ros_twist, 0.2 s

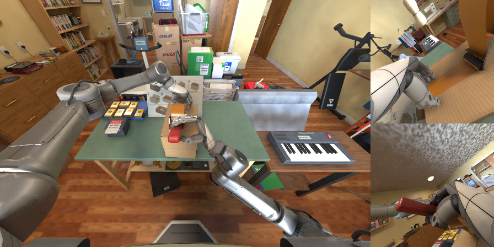R 424 38 1143, 8 100 -5, 78 -3 62, 17, tips 15 29 134, 26 59 135, 8 66 135, -10 73 131. L 712 22 1009, 0 -1 -100, 4 100 -1, 49, tips 13 -18 134, 25 -83 136, 7 -84 136, -12 -85 131. Base. Head 0 46. Camera 134 0 1467, 70 0 -72, 0 -100 0

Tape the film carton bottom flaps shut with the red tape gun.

right_twist: {linear: {x: -0.178, y: 0.005, z: -0.108}, angular: {x: -0.01, y: -0.58, z: -0.01}}
right_gripper: {position: 0.002}
right_thumb: {thumb_x: 0.000, thumb_y: 0.000, thumb_z: 0.000}
right_index: {index_x: 0.000, index_y: 0.000, index_z: 0.000}
right_middle: {middle_x: 0.000, middle_y: 0.000, middle_z: 0.000}
right_ring: {ring_x: 0.000, ring_y: 0.000, ring_z: 0.000}
left_twist: {linear: {x: 0.000, y: 0.000, z: 0.000}, angular: {x: 0.00, y: 0.00, z: 0.00}}
left_gripper: {position: 0.050}
left_thumb: {thumb_x: 0.000, thumb_y: 0.000, thumb_z: 0.000}
left_index: {index_x: 0.000, index_y: 0.000, index_z: 0.000}
left_middle: {middle_x: 0.000, middle_y: 0.000, middle_z: 0.000}
left_ring: {ring_x: 0.000, ring_y: 0.000, ring_z: 0.000}
cmd_vel: {linear: {x: 0.000, y: 0.000}, angular: {z: 0.00}}
head: {pan: 0.00, tilt: 0.00}
